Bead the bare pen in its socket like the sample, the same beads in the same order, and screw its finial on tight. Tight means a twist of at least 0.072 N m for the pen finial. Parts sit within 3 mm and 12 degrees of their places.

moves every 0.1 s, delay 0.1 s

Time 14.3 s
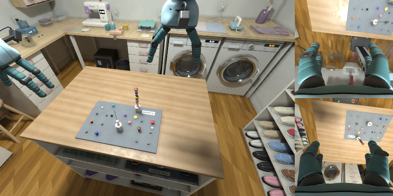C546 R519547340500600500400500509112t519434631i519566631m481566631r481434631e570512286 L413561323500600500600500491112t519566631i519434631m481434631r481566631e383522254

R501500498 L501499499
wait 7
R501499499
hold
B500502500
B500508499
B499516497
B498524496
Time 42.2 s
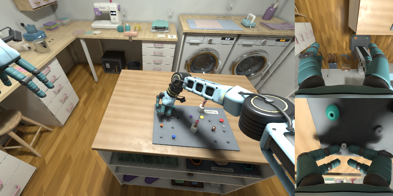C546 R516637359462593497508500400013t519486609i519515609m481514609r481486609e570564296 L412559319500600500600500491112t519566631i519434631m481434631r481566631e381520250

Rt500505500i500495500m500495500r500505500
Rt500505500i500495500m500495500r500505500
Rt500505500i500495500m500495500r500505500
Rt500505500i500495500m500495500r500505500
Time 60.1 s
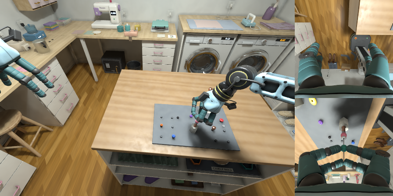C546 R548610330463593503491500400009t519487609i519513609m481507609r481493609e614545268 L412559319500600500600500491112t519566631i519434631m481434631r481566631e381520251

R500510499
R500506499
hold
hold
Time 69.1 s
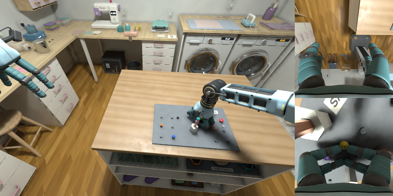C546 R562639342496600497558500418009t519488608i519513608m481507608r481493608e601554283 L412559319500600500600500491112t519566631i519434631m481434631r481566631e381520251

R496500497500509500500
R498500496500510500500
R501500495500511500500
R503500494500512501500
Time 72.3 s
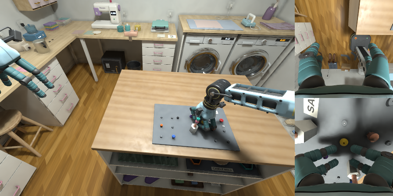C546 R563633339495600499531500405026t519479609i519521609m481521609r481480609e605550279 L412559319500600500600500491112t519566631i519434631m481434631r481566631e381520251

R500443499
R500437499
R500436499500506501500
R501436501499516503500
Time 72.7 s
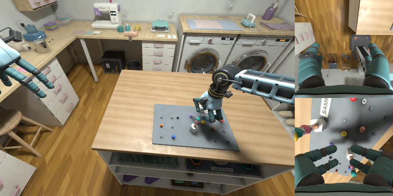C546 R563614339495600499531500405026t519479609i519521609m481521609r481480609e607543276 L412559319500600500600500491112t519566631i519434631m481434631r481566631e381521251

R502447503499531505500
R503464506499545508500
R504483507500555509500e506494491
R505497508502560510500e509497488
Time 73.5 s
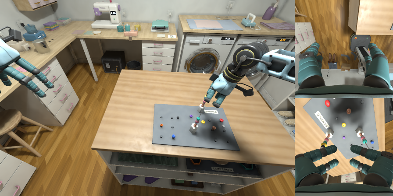C546 R565600344485598516431501427026t519479609i519521609m481521609r481480609e613539268 L412559319500600500600500491112t519566631i519434631m481434631r481566631e381520251

R509530504509561505500
R509540504510560504500e499505503
R508547503509552502500
R506551501507539501500
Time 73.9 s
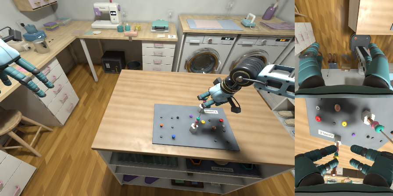C546 R569610347497594533401501488026t519479609i519521609m481521609r481480609e613540268 L412559319500600500600500491112t519566631i519434631m481434631r481566631e381520251

R503549499504524501500e493521514
R502543498502513500500e495523511
R501534498
R501524498501502500500
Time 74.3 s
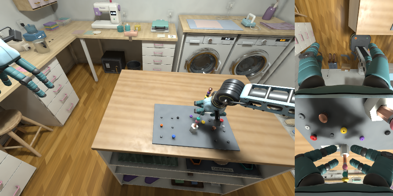C546 R570626347506593536401500517026t519479609i519521609m481521609r481480609e612547272 L412559319500600500600500491112t519566631i519434631m481434631r481566631e381520251

R501516499
R500509499
hold
R500501499
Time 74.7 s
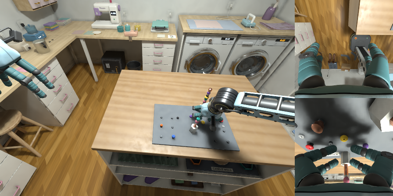C546 R570632347507593537402500518026t519479609i519521609m481521609r481480609e611549273 L412559319500600500600500491112t519566631i519434631m481434631r481566631e380521251

hold
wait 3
R500504498
R500508498
R500512498
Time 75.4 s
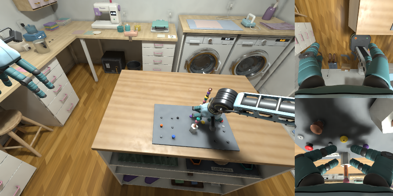C546 R570633347507593537402500518026t519479609i519521609m481521609r481480609e611550273 L412559319500600500600500491112t519566631i519434631m481434631r481566631e381521251

R500512499
R500510499e499509502
R500507499e500510500
R501504499e500510498
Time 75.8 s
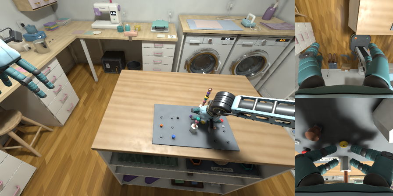C546 R570637347507593537402500518026t519479609i519521609m481521609r481480609e611552273 L412559319500600500600500491112t519566631i519434631m481434631r481566631e381521251

R501502499e500505500
hold
hold
hold
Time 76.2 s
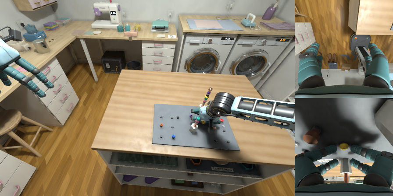C546 R570637347507593537402500518026t519479609i519521609m481521609r481480609e611553273 L411559319500600500600500491112t519566631i519434631m481434631r481566631e381520251

hold
R500499499
R500497499
hold
R500499500
hold
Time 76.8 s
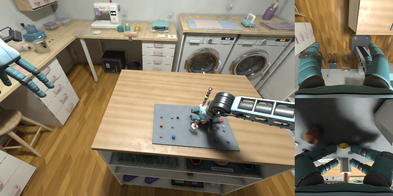C546 R570637347507593537402500518026t519479609i519521609m481521609r481480609e611553273 L412559319500600500600500491112t519566631i519434631m481434631r481566631e381520251

hold
hold
Rt500505500i500495500m500495500r500505500
hold
Rt500505500i500495500m500495500
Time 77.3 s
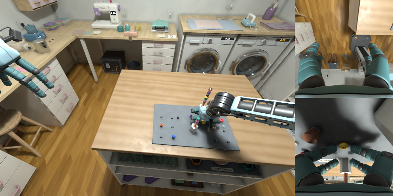C546 R570637347507593537402500518022t519481609i519519609m481519609r481481609e611553273 L412559319500600500600500491112t519566631i519434631m481434631r481566631e381520251

Rt500505500i500495500m500495500r500504500
Rt500505500i500495500m500495500r500504500
Rt500505500i500495500m500495500r500504500
Rt500499500i500499500m500495500r500504500
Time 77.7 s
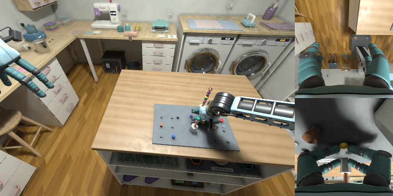C546 R570637347507593537402500518011t519487609i519514609m481513609r481486609e611553273 L412559319500600500600500491112t519566631i519434631m481434631r481566631e381520251

Rt500499500i500501500m500495500r500504501
Rm500495500r500504501
Rm500495500r500505500
Rm500496500r500505500
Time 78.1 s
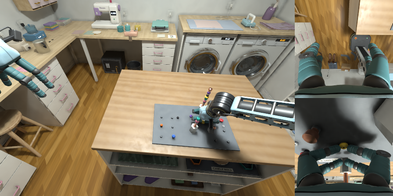C546 R570637347507593537402500518012t519486609i519514609m481508609r481491609e611553273 L412559319500600500600500491112t519566631i519434631m481434631r481566631e381520251

Rt500501499i500498499m500499499r500501499
Rt500503498i500495497m500497497r500503497
hold
hold
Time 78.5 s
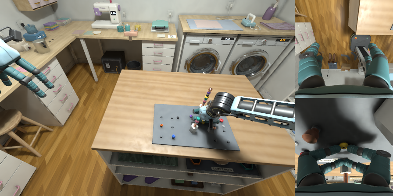C546 R570637347507593537402500518009t519487608i519513608m481506608r481493609e611553273 L412559319500600500600500491112t519566631i519434631m481434631r481566631e381520251

R501499499i500497499r500503498
R501498499t500502500m500497498
R501496499
R500494499t500502499
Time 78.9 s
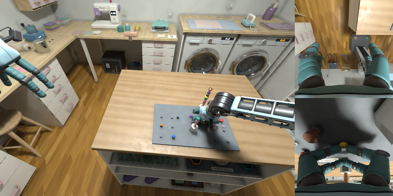C546 R570637347507593537402500518008t519488608i519512608m481506608r481493608e611553273 L412559319500600500600500491112t519566631i519434631m481434631r481566631e381520251

R500488499t500503498
R500485499i500496498
R500487499
hold
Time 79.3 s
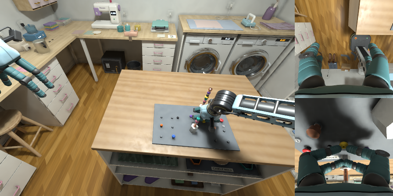C546 R570633347507593537402500518008t519488608i519512609m481506608r481493608e612552272 L412559319500600500600500491112t519566631i519434631m481434631r481566631e381520251

R500496499
hold
R501499499
hold
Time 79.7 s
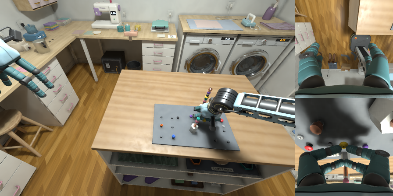C546 R570632347507593537402500518008t519488608i519512609m481506608r481493608e612551272 L412559319500600500600500491112t519566631i519434631m481434631r481566631e381520251

R501498499
R500494499
R500487499
R500479498
R498469497
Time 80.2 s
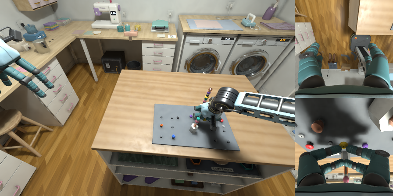C546 R570629347507593537402500518008t519488608i519512609m481506608r481493608e612550271 L412559319500600500600500491112t519566631i519434631m481434631r481566631e381520251

R495459495500499500500
R489450492500498500500e503482494
R483446486500497500500t500503498i500495497m500496497r500504497e502480494
R476446482500496500500t500504498i500494497m500495497r500505497e500477495
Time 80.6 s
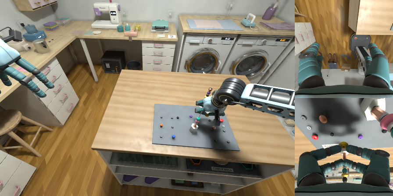C546 R568616345506593537401500516008t519488608i519512609m481506608r481493608e614545269 L412559319500600500600500491112t519566631i519434631m481434631r481566631e381520251

R473450479500496500500t500504497i500493496m500494496r500506496e498479497
R473458479499496500500t500505496i500492495m500493495r500507495e496482500
R475466481499496500500t500506496r500508495e496488502
R480478485499496500500i500491494m500492494r500508494e496492503
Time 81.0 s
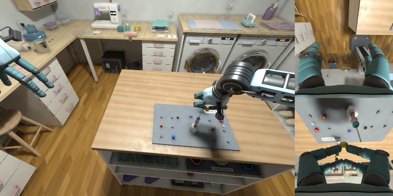C546 R559600339505593538401500512008t519488608i519512609m481505608r481494608e613539268 L412559319500600500600500491112t519566631i519434631m481434631r481566631e381520251

R486489489
R491497493t500505497i500492495m500494496r500506496
R496501496t500503499i500495497m500496498r500503498
Rt500502499i500496498m500497499
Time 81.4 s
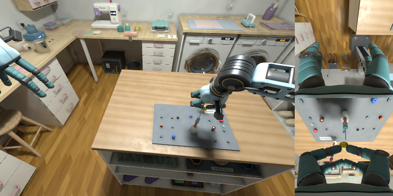C546 R555596336504593537400500509008t519488608i519512609m481505608r481494608e613538268 L412559319500600500600500491112t519566631i519434631m481434631r481566631e381520251

Rm500497498r500503498
hold
hold
hold
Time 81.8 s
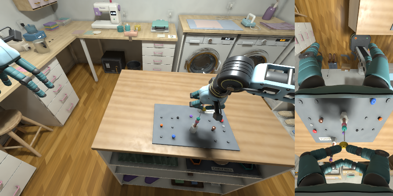C546 R554597336504593537400500509008t519488609i519512609m481505608r481493608e613538268 L412559319500600500600500491112t519566631i519434631m481434631r481566631e381520251

R500500499
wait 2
R500501499
R499502499
R499504499
R500505499
R500506499
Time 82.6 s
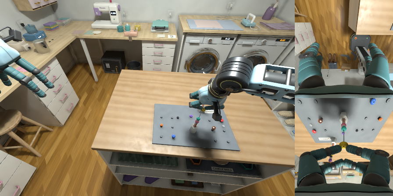C546 R554597336504593537400500509008t519488609i519512609m481505608r481493608e613538269 L412559319500600500600500491112t519566631i519434631m481434631r481566631e381520251

R500506498
R500506498
R501505499
R501504499
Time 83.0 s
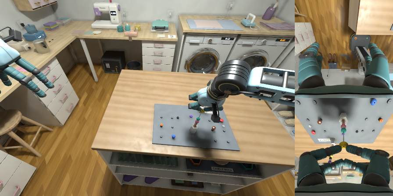C546 R554600336504593537400500509008t519488609i519512609m481505608r481493608e612539269 L412559319500600500600500491112t519566631i519434631m481434631r481566631e381520251

hold
hold
hold
hold
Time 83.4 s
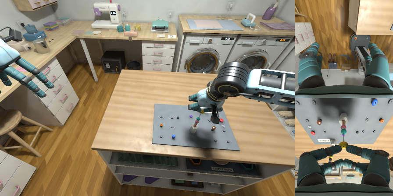C546 R554601336504593537400500509008t519488609i519512609m481505608r481493608e613539269 L412559319500600500600500491112t519566631i519434631m481434631r481566631e381520251

R500505499
R501510499
R501516499
R501519499
R501519499
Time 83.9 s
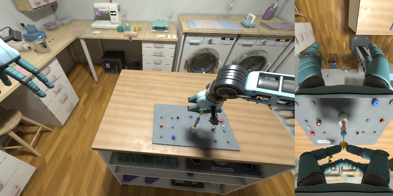C546 R554604336504593537400500509008t519488609i519512609m481505608r481493608e612541270 L412559319500600500600500491112t519566631i519434631m481434631r481566631e381520251

R501516498
R500511498
R500507498
hold
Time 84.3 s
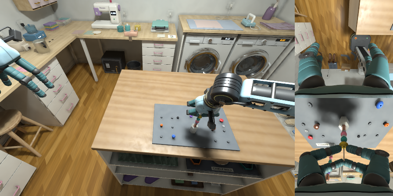C546 R554609336504593537400500509008t519488609i519512609m481505608r481493608e612543270 L412559319500600500600500491112t519566631i519434631m481434631r481566631e381520251

hold
hold
hold
Rt500501499i500498499m500498499r500502499
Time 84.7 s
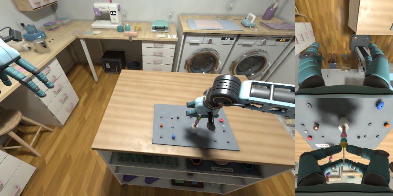C546 R554610336504593537400500509008t519488609i519512609m481505608r481493608e612543270 L412559319500600500600500491112t519566631i519434631m481434631r481566631e381520251

Rt500500499i500500499m500500501r500500501
Rt500498500i500502500m500502500r500498500
Rt500495500i500505500m500504499r500496499
Rt500490500i500510500m500514499r500488499
